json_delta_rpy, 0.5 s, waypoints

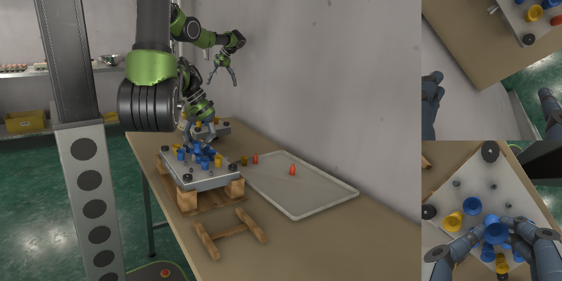R 223 -101 172, -5 5 -100, -78 62 7, 13, tips 0 -14 144, 12 18 146, -12 15 146. L 647 449 241, 0 1 -100, -77 64 1, 126, tips 0 75 145, 12 -74 147, -12 -74 147. Base. Camera -156 -851 535, 45 80 -38, 87 -49 1

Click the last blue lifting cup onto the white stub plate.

{"right": {"position": {"x": -37.8, "y": 14.6, "z": -26.7}, "rotation": {"roll": 0.1, "pitch": 0.5, "yaw": -0.6}, "grip": 0.01, "thumb": {"thumb_x": 0.0, "thumb_y": 28.5, "thumb_z": -16.6}, "index": {"index_x": 0.0, "index_y": -27.1, "index_z": -12.1}, "middle": {"middle_x": 0.0, "middle_y": -23.8, "middle_z": -11.3}}, "left": {"position": {"x": -0.1, "y": 0.4, "z": -0.2}}, "base": {"forward": -0.1, "left": 0.4, "turn_left": 0.0}}
